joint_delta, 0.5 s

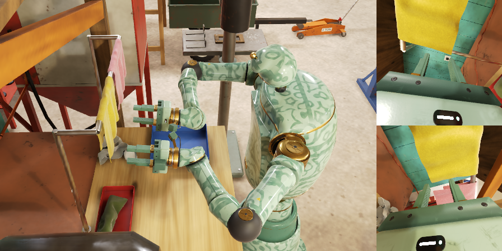R joints 99 8 -93 104 35 -119 42, 583 36 370, 99 0 11, -11 0 99, 47. L joints 102 60 -96 129 17 -83 29, 582 238 367, 99 0 10, 10 0 -99, 47. Torso joints 331. Base. Camera 403 1072 1235, 0 -75 -66, -100 1 0

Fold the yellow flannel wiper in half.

R479485379432308494611503 L401455454416203447667503 T499 B500500500
